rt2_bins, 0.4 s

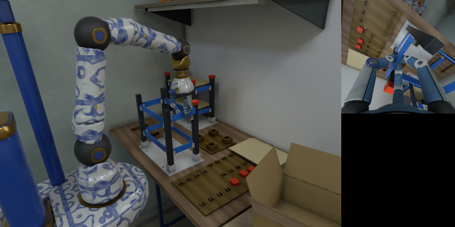R 439 46 265, 0 -1 -100, -3 100 -1, 1, tips 0 -11 146, 6 4 145, -6 4 146. Base. Camera -59 -692 649, 47 79 -40, 84 -53 -7

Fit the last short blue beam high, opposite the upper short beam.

0 130 140 128 130 131 148 255 128 128 128 128 128 128 128 128 128 128 128 128
